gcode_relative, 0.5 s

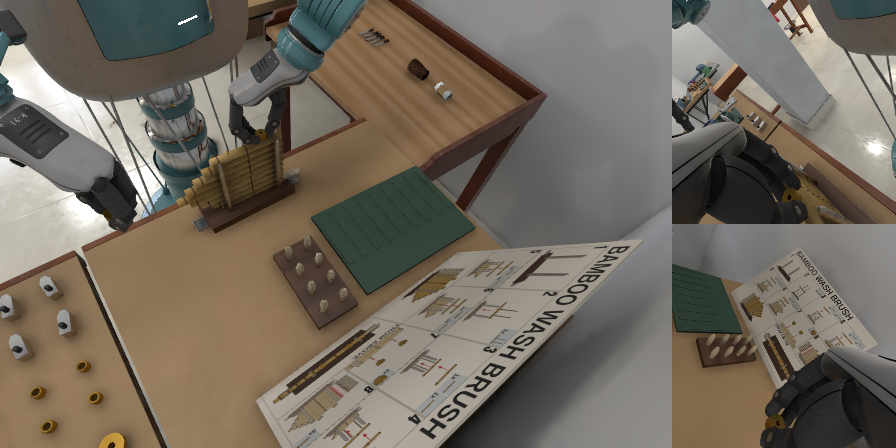R 475 -194 220, 0 0 -100, 87 49 0, 10, tips 15 33 124, 24 57 126, 5 58 126. L 396 41 157, 1 1 -100, 21 98 1, 10, tips 16 -35 124, 23 -60 125, 6 -59 125. Base. Camera 802 -163 586, -39 39 -84, 60 80 9

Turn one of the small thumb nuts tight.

T1 G91 G1 X0.0 Y0.0 Z0.0 A0.0 B0.0 C0.0 S0.0
T2 G91 G1 X0.7 Y-0.2 Z0.2 A0.1 B0.2 C-57.2 S0.0
